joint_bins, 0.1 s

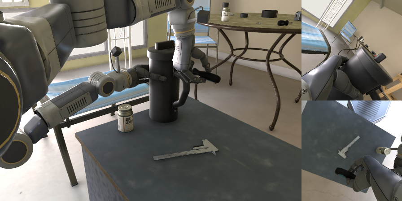R joints -36 96 89 26 80 85 28, 685 -39 228, 72 -27 -64, -61 18 -77, 16, tips 16 31 124, 22 62 126, 7 61 126, -10 43 56, -22 42 51. L joints -17 23 18 82 -13 -20 91, 697 161 179, 82 -56 -14, -56 -83 1, 96, tips 15 13 123, 21 -108 123, 4 -107 125, -13 -107 122, -28 -99 105. Torso joints 226. Camera 95 -446 467, 61 67 -42, 74 -68 0

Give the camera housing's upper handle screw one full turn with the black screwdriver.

126 128 128 133 128 126 126 1 128 128 128 128 128 128 128 128 128 128 128 128 128 128 128 129 128 127 128 129 128 127 241 128 128 128 128 128 128 128 128 128 128 128 128 128 128 128 128
